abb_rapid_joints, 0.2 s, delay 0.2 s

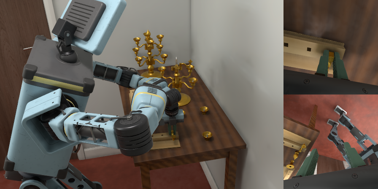R joints 132 48 -106 128 -64 73 -60, 333 -147 253, -25 20 -95, -72 -70 4, 60. L joints 81 19 -72 83 57 -94 143, 517 99 45, 0 6 -100, 100 -10 0, 11. Torso joints 432. Base. Camera 249 -1234 1055, 9 86 -50, 99 -14 -8
T_ROB_R: MoveAbsJ [131.9,47.7,-105.9,128.0,-64.5,73.1,-59.8], vmax, fine, tool0;
T_ROB_R: g_MoveTo 59.8;
T_ROB_L: MoveAbsJ [81.3,19.5,-72.3,83.1,57.3,-94.2,142.7], vmax, fine, tool0;
T_ROB_L: g_MoveTo 11.4;
Set_torso [432.4];
Set_base [0.0,0.0,0.0];

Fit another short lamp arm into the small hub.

T_ROB_L: MoveAbsJ [82.2,19.8,-71.3,84.8,58.1,-96.1,143.3], vmax, fine, tool0;
T_ROB_L: g_MoveTo 0.2;
Set_base [0.0,-0.1,0.0];
